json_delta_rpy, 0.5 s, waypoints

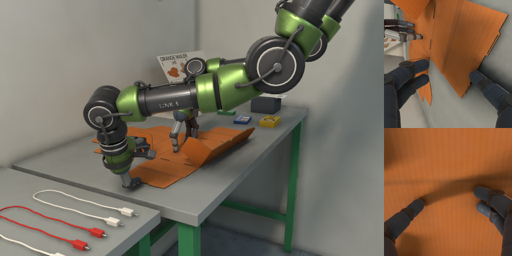R 601 19 19, 8 -1 -100, 0 -100 1, 71, tips 0 -43 144, 12 43 146, -12 47 145. L 573 281 45, 18 -81 -55, -11 54 -83, 56, tips 0 39 145, 12 -34 146, -12 -34 146. Base. Camera 39 954 387, 47 -84 -28, -87 -49 -1

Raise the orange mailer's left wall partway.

{"right": {"position": {"x": -6.8, "y": -2.8, "z": -21.6}, "rotation": {"roll": -0.9, "pitch": 0.5, "yaw": 0.3}, "thumb": {"thumb_x": 0.0, "thumb_y": -1.4, "thumb_z": 1.3}, "middle": {"middle_x": 0.0, "middle_y": -4.0, "middle_z": 1.5}}, "left": {"position": {"x": -1.2, "y": -9.4, "z": 29.6}, "rotation": {"roll": -7.8, "pitch": -0.9, "yaw": 0.7}, "grip": 0.40, "thumb": {"thumb_x": 0.0, "thumb_y": -6.3, "thumb_z": 0.1}, "index": {"index_x": 0.0, "index_y": -0.3, "index_z": 0.0}, "middle": {"middle_x": 0.0, "middle_y": -0.3, "middle_z": 0.0}}, "base": {"forward": 0.0, "left": -0.2, "turn_left": 0.0}}
